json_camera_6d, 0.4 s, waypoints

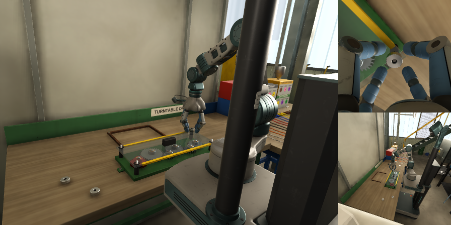R 113 75 1025, -6 95 30, 77 -15 62, 46, tips 0 -33 157, 32 0 157, 0 33 158, -33 0 157. Base. Camera 443, 6 -95 -30
{"arm": {"position": [0.113, 0.075, 1.025], "rotation": [-0.629, -0.265, 0.731, 0.775, -0.145, 0.615], "gripper": 0.046, "thumb": [0.000, -0.033, 0.157], "index": [0.032, 0.000, 0.157], "middle": [0.000, 0.033, 0.158], "ring": [-0.033, 0.000, 0.157]}, "base": [0.000, 0.000, 0.000]}

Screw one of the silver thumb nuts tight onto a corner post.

{"arm": {"position": [0.113, 0.075, 1.025], "rotation": [-0.998, -0.050, -0.038, -0.022, -0.301, 0.953], "gripper": 0.047, "thumb": [0.000, -0.033, 0.157], "index": [0.032, 0.000, 0.157], "middle": [0.000, 0.033, 0.158], "ring": [-0.034, 0.000, 0.156]}, "base": [0.000, 0.000, 0.000]}
